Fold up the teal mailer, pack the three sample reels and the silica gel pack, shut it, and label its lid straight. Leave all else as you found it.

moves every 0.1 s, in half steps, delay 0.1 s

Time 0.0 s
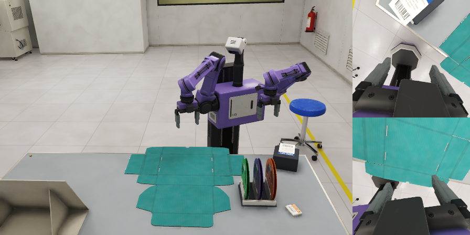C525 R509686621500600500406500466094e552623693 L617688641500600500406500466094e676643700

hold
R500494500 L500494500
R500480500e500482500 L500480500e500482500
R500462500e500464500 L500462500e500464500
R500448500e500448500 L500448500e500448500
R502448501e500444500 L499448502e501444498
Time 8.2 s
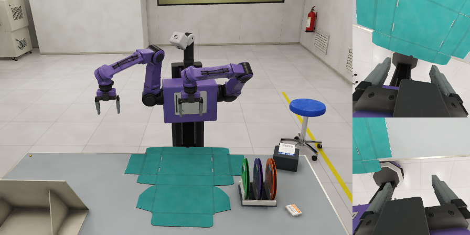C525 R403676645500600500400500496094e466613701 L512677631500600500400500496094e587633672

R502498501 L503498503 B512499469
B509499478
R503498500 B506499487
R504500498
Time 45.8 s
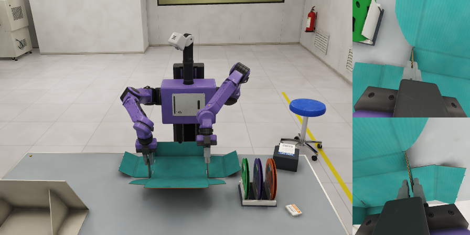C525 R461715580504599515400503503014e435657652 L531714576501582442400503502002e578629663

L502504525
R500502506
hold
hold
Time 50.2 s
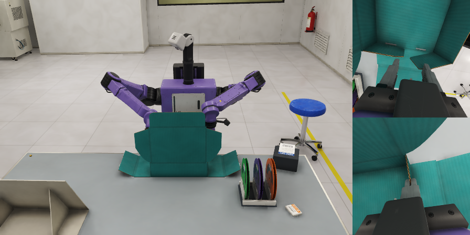C525 R462723598499583444400500502002e404643679 L536714607500600504504496600056e599641657

L487528467
L489524477
R498502499500500500514
hold
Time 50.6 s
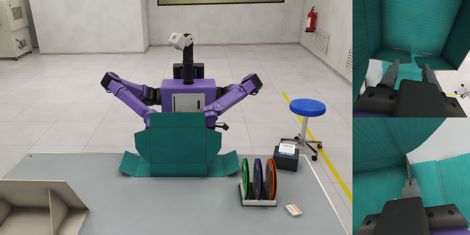C525 R462723598499583444400500502002e404643679 L534717602500600505504495600056e595644654

hold
hold
R500494500
R501466508
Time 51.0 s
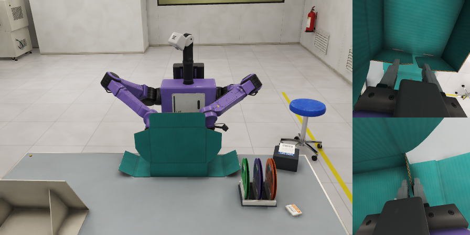C525 R462723598499583444400500502016e404644679 L533718602500600504504496600056e595644653

R497436519
R475420526507500495500
R449424527518498489500
R418450524530496484500e433544564
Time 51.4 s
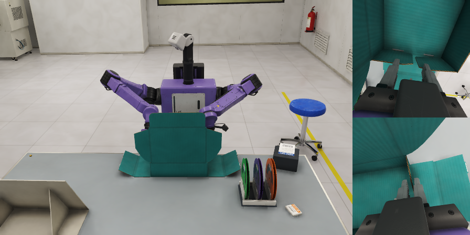C525 R461715601499583444400500502016e403641684 L533718602500600504504496600056e595644653

R395476520540494479500e431564554
R379494516545494476500
R373502514547494474484
R371504514548494473500
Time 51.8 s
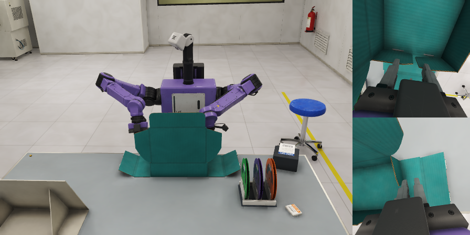C525 R446709604509591460401510501016e392649693 L533718602500600504504496600056e595644653

R372508513548494473500
R376520514547494474500e493528486
R386540512544494477500e500526473
R416568508531496482500
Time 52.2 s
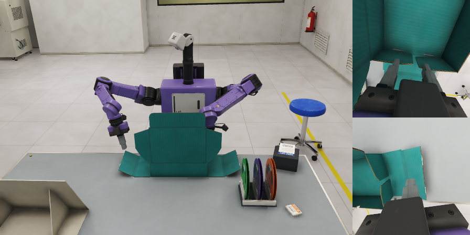C525 R426710607524596485403524502000e388655695 L533718602500600504504497600056e595644653

R448592505
R475602502508498497500
R489596501
R496566499
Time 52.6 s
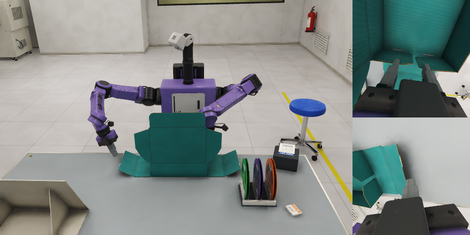C525 R415722608532595498405532504000e388660691 L533718602500600504504497600056e595644653

R500536500
hold
hold
hold
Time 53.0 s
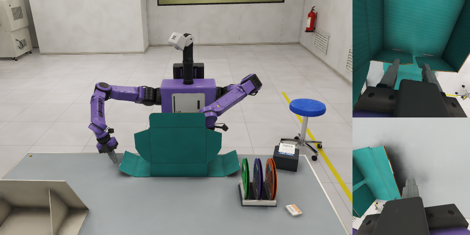C525 R415730608531595499405531503000e388662690 L533718602500600504504497600056e595644653

hold
R518508497500500497500 L501508498
R537512498499500492500 L501510498
R544512499499500489500
R542504497499500486500
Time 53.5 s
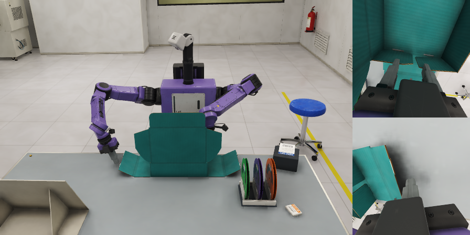C525 R417731608532595499405533503000e388662690 L533718602500600503504497600056e595644653

R546484496499500480500
R554466497498500475500
R565460496500500473500e498506499
R575468497500500476500 L503510500
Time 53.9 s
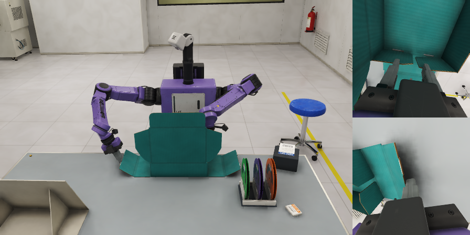C525 R424730608541591498409542503000e388663690 L533718602500600503504497600055e595644653

R582482495500500476500
R582492495500500476519
R576490495499500467500
R562484496499500462540
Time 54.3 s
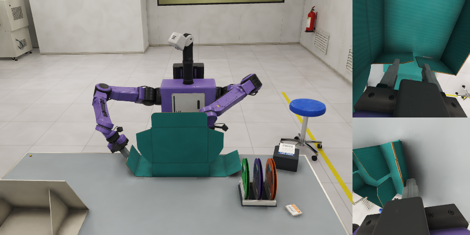C525 R436726607553585497415553503000e388663689 L533718602500600503504497600056e595644653

R551478497499500456526
R545476497498500453518
R551472497499500456500
R561468495499500462504
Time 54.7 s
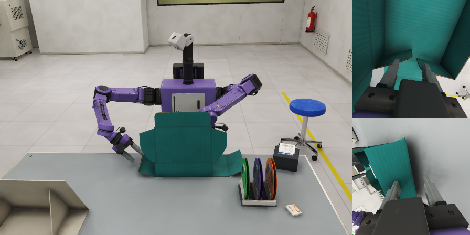C525 R445723607571571497429571502058e388666688 L533718601500600503504497600056e595644653

R571462495498502475500
R576460495499502486503
R579462495500500500500
R578468496501500508500e518476476
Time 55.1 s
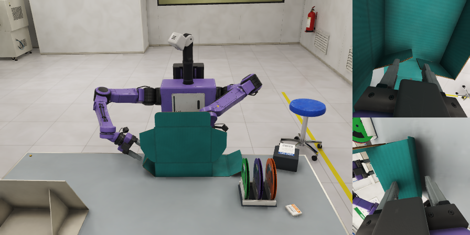C525 R455717606581558496442581502064e388667687 L533718601500600503504497600056e595644653

R558480498
hold
R513496498500500503500
R503500500
